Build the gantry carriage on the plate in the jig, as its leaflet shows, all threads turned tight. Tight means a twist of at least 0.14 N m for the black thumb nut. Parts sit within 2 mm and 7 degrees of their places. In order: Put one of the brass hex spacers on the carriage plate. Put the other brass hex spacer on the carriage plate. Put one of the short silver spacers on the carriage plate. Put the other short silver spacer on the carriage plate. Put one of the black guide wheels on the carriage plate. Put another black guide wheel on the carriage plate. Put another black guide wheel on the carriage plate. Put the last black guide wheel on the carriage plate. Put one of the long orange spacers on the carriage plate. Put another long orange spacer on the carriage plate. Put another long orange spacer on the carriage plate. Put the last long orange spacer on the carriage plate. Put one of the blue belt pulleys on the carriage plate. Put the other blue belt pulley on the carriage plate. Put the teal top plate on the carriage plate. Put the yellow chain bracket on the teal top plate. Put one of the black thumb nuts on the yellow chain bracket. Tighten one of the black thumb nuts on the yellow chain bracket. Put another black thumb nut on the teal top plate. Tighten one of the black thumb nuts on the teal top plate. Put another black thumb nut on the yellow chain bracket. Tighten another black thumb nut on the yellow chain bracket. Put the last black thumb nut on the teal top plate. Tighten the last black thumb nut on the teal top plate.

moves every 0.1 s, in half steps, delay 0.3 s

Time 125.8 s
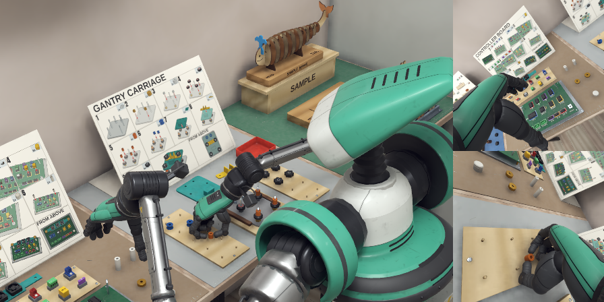C533 R486802626499600500402499483006t517532606i518562607m506543574r490540566l479539560e587745664 L447735538500600500573500432096t515512623i521394624m504394625r487393622l472396602e484741460

Rt500499500i500500501
R503504499t500501499i500499499m500500499r500500499l500500499
Rt501503498i501498498m500500497r500500497l501500497
hold
Ri500497500m500500497r500500497l501500497
Ri500497500m500500497r500500497
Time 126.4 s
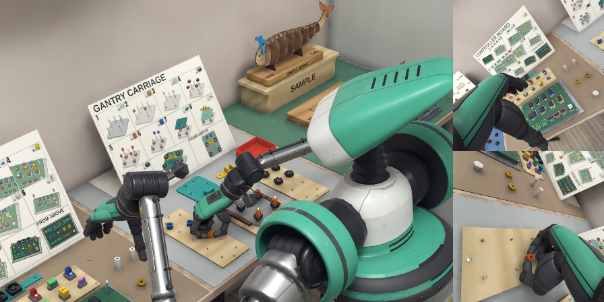C533 R486802626499600500402499483003t517533606i518559607m506543574r490540566l479539559e587745664 L447735538500600500573500432096t515512623i521394624m504394625r487393622l472396602e484741460

Rm500500497r500500497l500500498
Rt500503499m500500497r500500497l500500498
R502502501i501497499m500500497l500501498
R502490501
R503476502m500501498r499501499l500501499
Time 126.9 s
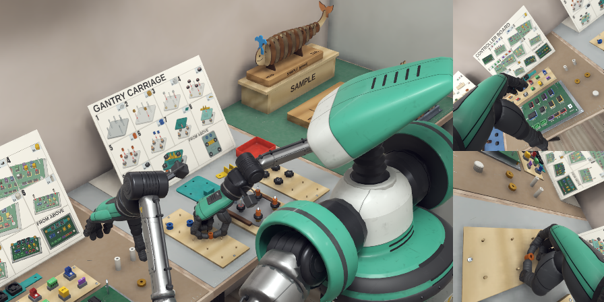C533 R486802626499600500402499483002t518534606i518558607m506543569r491540561l479539555e587745664 L447735538500600500573500432096t515512623i521394624m504394625r487393622l472396602e484741460

R508460513
R518452524
R535454542i500496499m500500499r500501499l500501499
R546462558
R552470567e564474511
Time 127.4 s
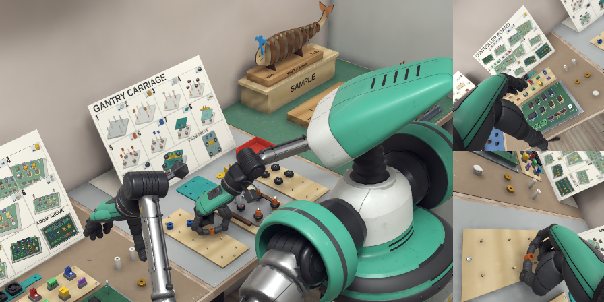C533 R487798627499600500402499483002t518534606i519558607m506544565r490540559l479541553e589743665 L447735539500600500573500432096t515512623i521394624m504394625r487393622l472396602e484741460

R553478565499498497500t500504499r500501499e564476508
R547482559e557482504
R538488551
R528496537500500500500
R520506525
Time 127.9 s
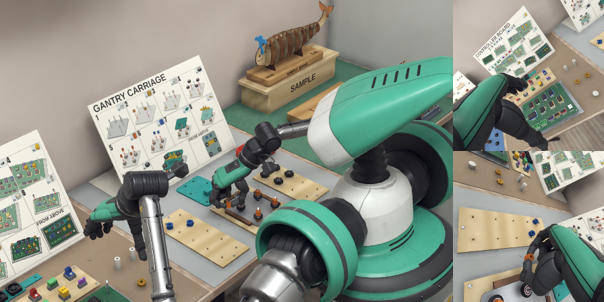C533 R499788642499600501402500482002t518534606i518557608m507544564r490541558l478541552e604736668 L447735539500600500573500432096t515512623i521394624m504394625r487393622l472396602e484741460

R510504511
hold
hold
R500506500
R499514502
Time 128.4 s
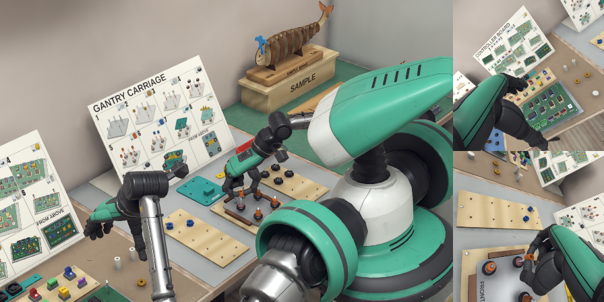C533 R506787651500600500402500482002t517535606i518557608m507544564r490542557l478542552e613735668 L447735539500600500573500432096t515512623i521394624m504394625r487393622l472396602e484741460

R499524502
R500528500
R500528500
R500526500t501502499i501497498
R500516500t500501500i500499500
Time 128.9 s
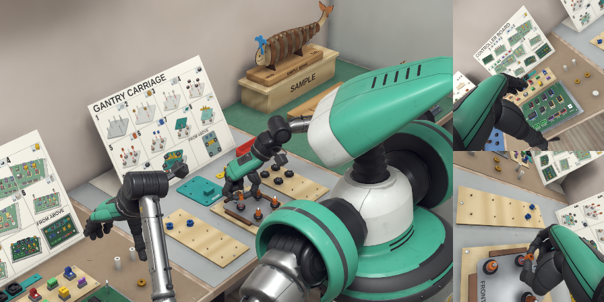C533 R506791651500600500402500482002t517535606i518557608m507544564r490542557l478542552e612736668 L447735539500600500573500432096t515512623i521394624m504394625r487393622l472396602e484741460

Rt500499500i500501500
Rt500499500
Rt500498500i500502500
Rt500497501i500503500
Rt500494500i499508500m500500502r500500501l500499501
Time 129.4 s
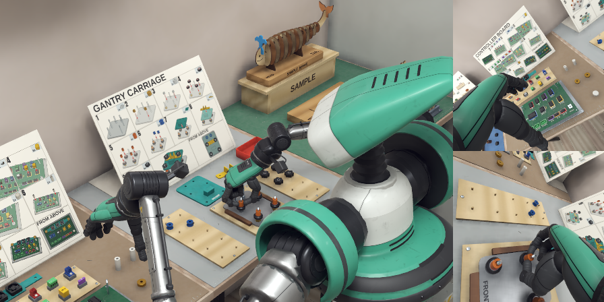C533 R506795651500600501402500482003t518533607i518558608m507544564r490542557l478542552e612738667 L447735539500600500573500432096t515512623i521394624m504394625r487393622l472396602e484741460

Ri499508500m500499505r500500502l500498504
Ri499505500m500500506r500498506l500500503
Rt499500500i500501500m500500506r500499505l500500503
Rt500501500i500499500m500500505l500500503
Rr500500502l500500502
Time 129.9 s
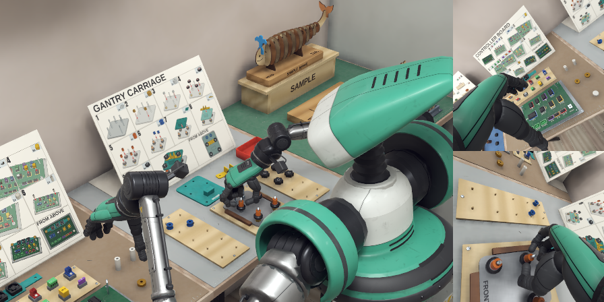C533 R506795651500600501402500482013t517527607i518566608m507544568r490542559l478540554e612738667 L447735539500600500573500432096t515512623i521394624m504394625r487393622l472396602e484741460

Rr500500502l500500502
Rr500500502l501500501
Rr500500502
R501496498l501499501
R500482500
R497468501t500497500i500502500
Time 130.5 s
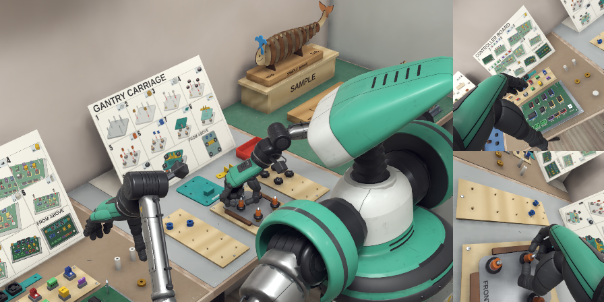C533 R506795651500600501402500482012t517528606i518566608m507544574r490541565l478540558e612738667 L447735539500600500573500432096t515512623i521394624m504394625r487393622l472396602e484741460

R484460495500506500500
R468464486500516500500
R450482482500534500500
R442500479500550500500e436500499
R439512477502556501500
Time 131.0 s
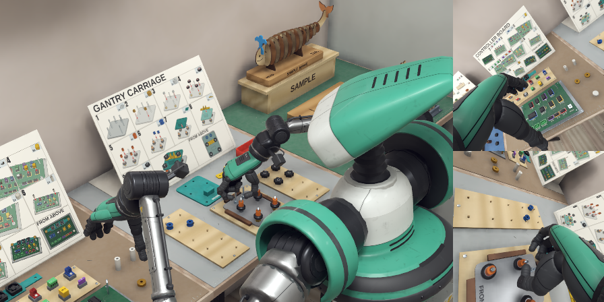C533 R503789651500600500401500485015t517526606i518568608m506544574r490540566l479539559e611737668 L447735539500600500573500432096t515512623i521394624m504394625r487393622l472396602e484741460

R439514477502558501500
R441516476500558500500
R441516476502556501500
R443518477502554501500
R447518480500548500500e416512464
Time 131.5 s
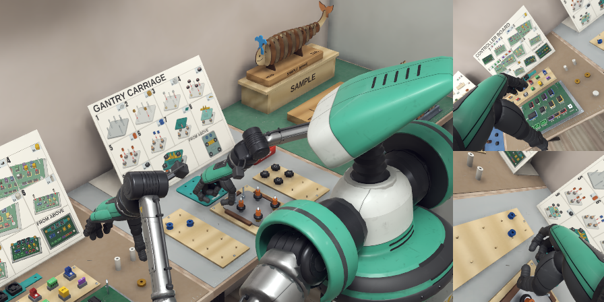C533 R488790645500600500405500532016t517525606i518568608m506544574r490540566l479539559e594738666 L447735539500600500573500432096t515512623i521394624m504394625r487393622l472396602e484741460

R456516483501532498500
R470512488503514499500
R487506494502504501500
R498502499
hold
